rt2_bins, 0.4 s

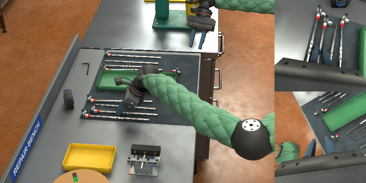R 863 415 1023, -28 55 -78, 89 46 0, 30. L 844 831 899, 40 42 -81, 72 -70 0, 13. Camera -308 1536 1990, 66 -46 -60, -60 -80 -5

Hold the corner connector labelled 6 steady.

0 128 128 128 128 128 128 184 128 128 136 128 128 128 204
